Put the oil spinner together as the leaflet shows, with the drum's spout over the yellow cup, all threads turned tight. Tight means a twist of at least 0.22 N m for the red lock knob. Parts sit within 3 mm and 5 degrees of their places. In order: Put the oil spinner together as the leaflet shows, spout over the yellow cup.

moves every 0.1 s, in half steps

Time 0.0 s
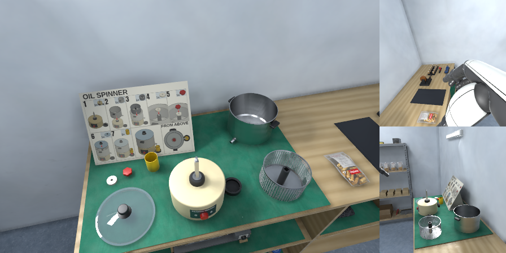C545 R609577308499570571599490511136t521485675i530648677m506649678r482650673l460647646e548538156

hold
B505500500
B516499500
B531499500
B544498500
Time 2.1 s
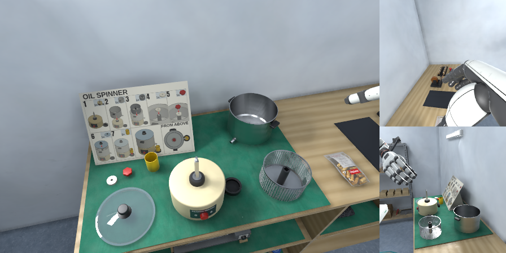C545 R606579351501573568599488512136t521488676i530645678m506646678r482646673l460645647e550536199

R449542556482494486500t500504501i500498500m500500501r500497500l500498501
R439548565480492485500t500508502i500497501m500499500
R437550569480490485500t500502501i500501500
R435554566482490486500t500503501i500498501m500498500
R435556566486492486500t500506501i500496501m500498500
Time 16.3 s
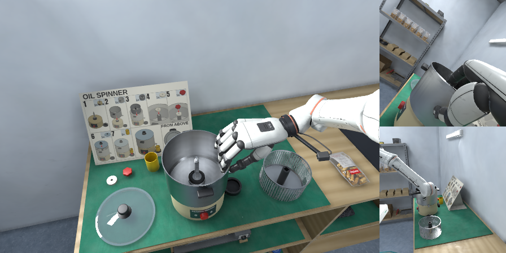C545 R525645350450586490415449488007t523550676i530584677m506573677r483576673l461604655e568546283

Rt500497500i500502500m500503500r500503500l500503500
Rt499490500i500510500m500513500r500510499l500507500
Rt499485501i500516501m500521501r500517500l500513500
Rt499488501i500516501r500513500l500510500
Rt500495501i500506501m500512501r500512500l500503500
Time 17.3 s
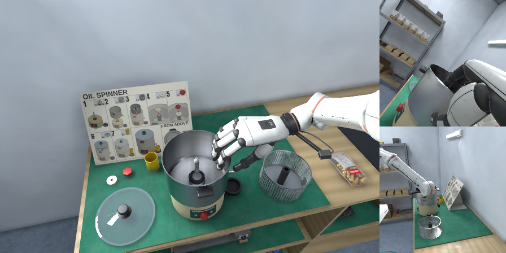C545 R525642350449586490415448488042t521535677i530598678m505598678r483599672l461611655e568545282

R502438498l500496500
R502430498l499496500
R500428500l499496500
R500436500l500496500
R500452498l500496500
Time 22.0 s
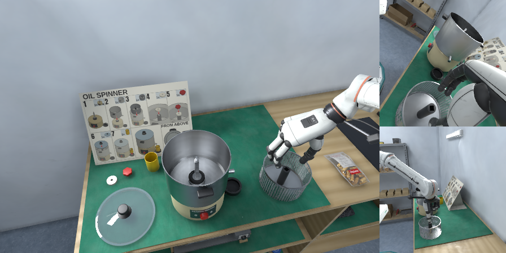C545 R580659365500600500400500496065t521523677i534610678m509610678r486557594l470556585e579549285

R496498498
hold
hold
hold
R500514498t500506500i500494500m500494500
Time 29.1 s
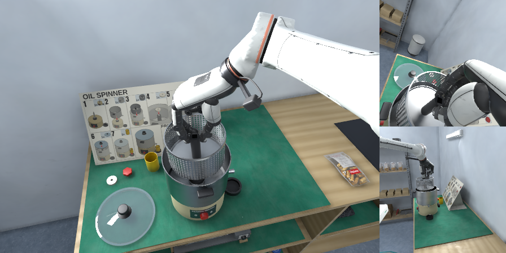C545 R501612353500600500402500521010t523548676i534586679m508572673r486561580l469559572e554531250

R504508502500484500500
R504508502500484500500
R502516502500488500500t505520494m500500501
R502528502498492500500
R502538500
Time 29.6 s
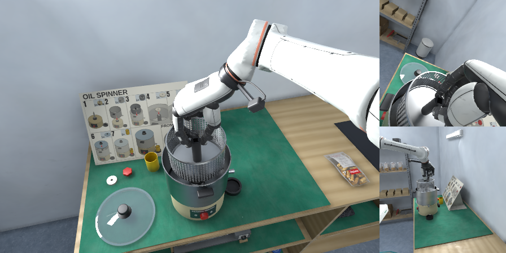C545 R501618354501600499401501510010t523548676i534586679m508572674r486561580l469559572e554533256

R502544498
R502548496
R502554498
R502558498
R502558498
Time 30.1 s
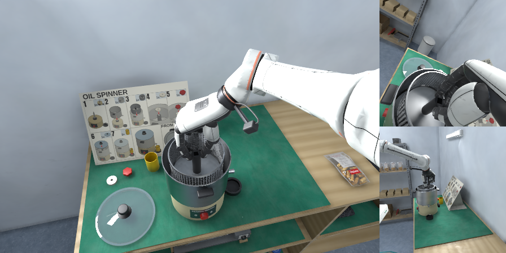C545 R501633354500600499401501510010t522547676i534586679m508572674r486561580l469559572e553534260

R502548498
R502534496t504520494
R502518496
hold
hold
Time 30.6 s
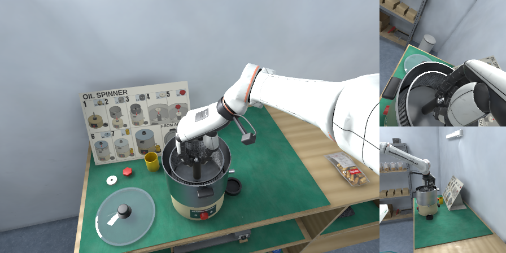C545 R501640354500600499401500510010t521547676i534586679m508572674r486561580l469559572e552535263

R502502496502498500500t504516495i497485495
Rt501505499i499495499
R502502498500500500500t500499500i500501500m500501500
Rt500499500i500501500m500502500
Rt500498500i500502500m500503500
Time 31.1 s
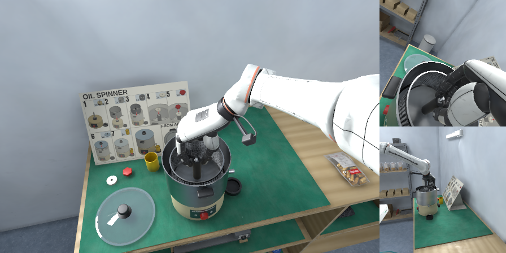C545 R501640354500600500400500510014t521545677i534588679m508574673r486561580l469559572e552535263

R501500496t501498500i500502500m500503501
Rt501495500i500505499m500508501r500499502l500499502
Rt500491500i500507499m500513502r500500505
R502498498t500494500m501518503r500499506l501497507
Rt500498500m501512503r500495506l501499505
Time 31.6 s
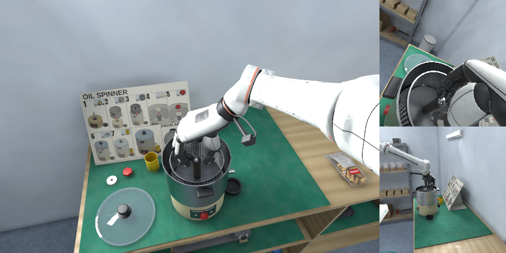C545 R501641354500600500400500510035t521537677i534595678m509592677r486560586l469556578e552535262

Rr500496506l500499503
Ri500499500m500502501r500499507l500500502
R502496498l501500502
R500484498l501500502
R500468498r500500501l500500502
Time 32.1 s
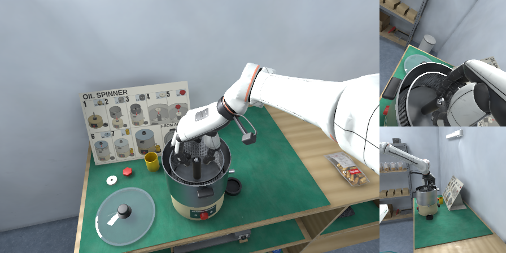C545 R501638354500600500400500510036t521538677i534595678m509595678r486557593l469556581e552535262

R502450498l500500502
R502440498l500500502
R502436498
R500440498l501499501
R500450498l501499501
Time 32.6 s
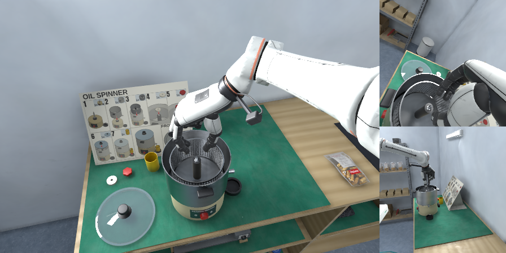C545 R501623354500600500400500510036t521538677i534595678m509595678r486557594l470556584e553533257

R502464498
R502482498
R502494498
hold
hold
Ri500501500
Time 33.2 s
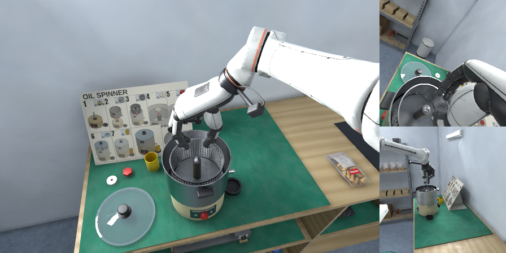C545 R501620354500600500400500510036t521538677i534595678m509595678r486557594l470555584e553533256

Rt499494501i499508502m500495497
Rt499478503i496526504m498477480
Rt500464502i493539501m498470457
Rt501461499i493540496m500477443
Rt501472496i492526494m502492454
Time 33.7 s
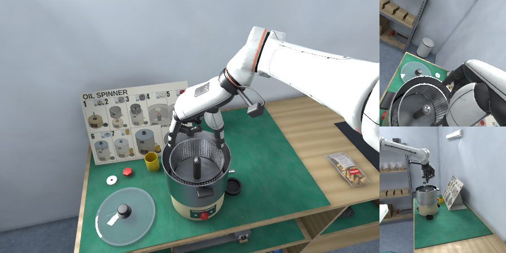C545 R501620354500600500400500510085t521496678i526643679m507562621r486557594l470555584e553533256

Rt500483496m502497479
Rm501499492
Ri499503499m500500496
hold
hold
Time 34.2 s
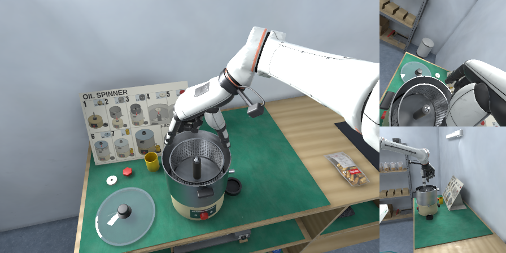C545 R501620354500600500400500510099t521485675i521648676m509562605r486557594l470555584e553533256

hold
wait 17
R488498500t500511502i500495502
R471498502502500502500t500516502i500489502
R457498507504500502500t500515501i500490502
R446498509506502503500t500510500i500490500
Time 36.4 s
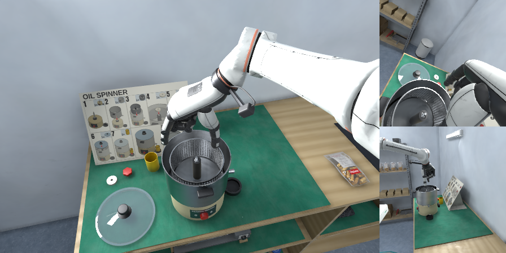C545 R495620355499600501400499510078t521500677i522638679m509562605r486557594l470555584e552533258

R432498511505502505500t500509499i500490499
R424498512505502505500t500511499i500491499
R422500514505504505500t500511500i500490500
R422500514t500511499i500487500
R421502516503504504500t500510494i500487498
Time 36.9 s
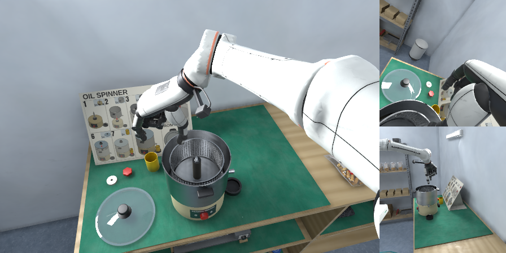C545 R474620359498600504401497512053t521516676i522620678m509562605r486557594l470555584e546536263

R419504518501504506500t500510488i500488490
R421508516501504504500t500507487i501488481
R423514516501506504500t500502494i501492485
R428526515t502505490i501497491
R433540516501504504500t502507493i501496496
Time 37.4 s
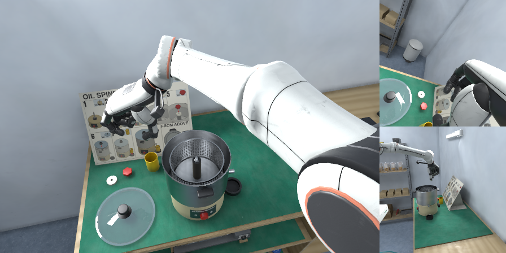C545 R452625364496600503401496516032t522528661i523602658m509562605r486557594l470555584e537542272

R444554511t501503494i501499498
R453562508500502502500t500500498i500500499
R459568507
R463572505502502502500
R465572504502502502500
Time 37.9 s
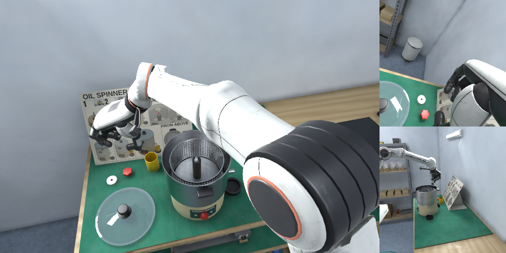C545 R439643367497600502402496518028t523532655i523601656m509562605r486557594l470555584e528550281

R465574504
R465574506
R465574506500502502500
R465572506
R465572506
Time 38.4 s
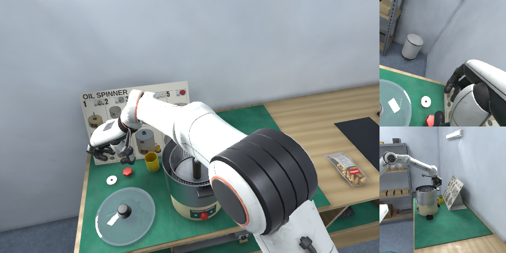C545 R428663369497600501402497519028t523532655i523601656m509562605r486557594l470555584e519561288

R465572506502502500500
R465570504
R469562502
R475552503500500502500
R483538504
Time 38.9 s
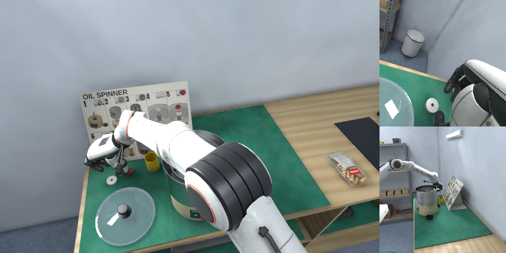C545 R419682370498600500402498520028t523532655i523601656m509562605r486557594l470555584e511574294

R490526503
R494512499
hold
hold
hold
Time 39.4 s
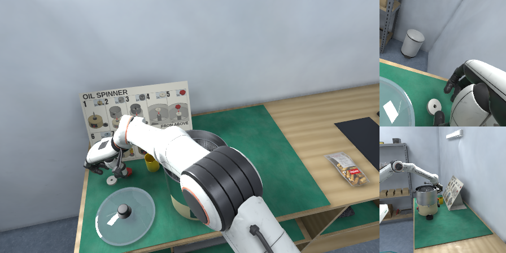C545 R417686370497600500402497520028t523532655i523601656m509562605r486557594l470555584e510577295

hold
R504510501
R504524501
R504534499
R504536499
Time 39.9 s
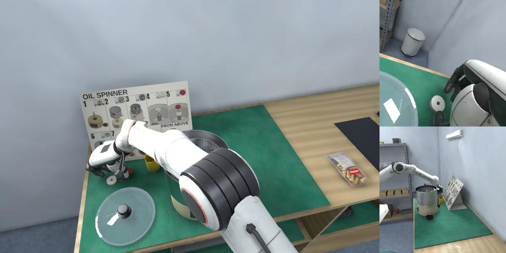C545 R418692371497600500402497520028t523532655i523601656m509562605r486557594l470555584e509579296

R502530498
R502520498
R502510498
hold
hold
Rt501507501i501495501
